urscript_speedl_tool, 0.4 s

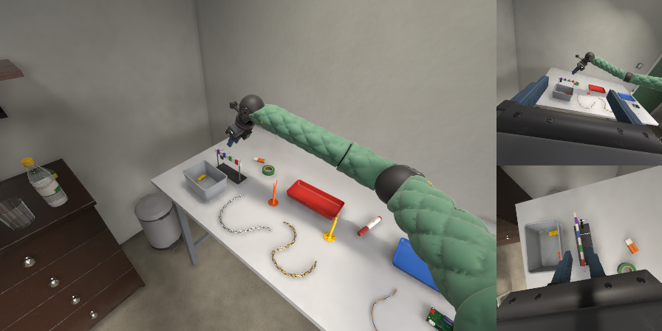R -63 486 780, -37 87 32, 65 -1 76, 28. L -509 250 341, 71 7 70, 70 -6 -71, 110. Camera 690, 0 62 79, 100 0 0

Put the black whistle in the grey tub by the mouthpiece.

speedl(in_tool([-0.008, -0.007, 0.093, -0.01, -0.15, 0.06]), a=5) # right
rq_move(191) # right
speedl(in_tool([0.000, 0.001, -0.001, 0.00, 0.00, 0.00]), a=5) # left
rq_move(0) # left
